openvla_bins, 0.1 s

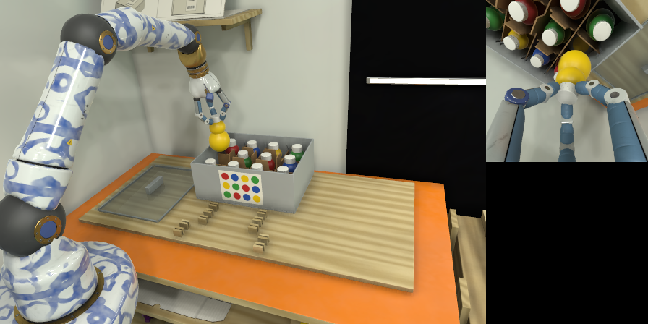R -84 -139 1116, 25 73 64, -94 3 33, 26, tips 0 -20 147, 18 11 147, -19 11 147. Base. Camera 617, -9 -89 -45

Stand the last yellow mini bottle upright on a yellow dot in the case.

129 140 133 129 132 131 20 128 128 128 128 128 128 128 128 128 128 128 128
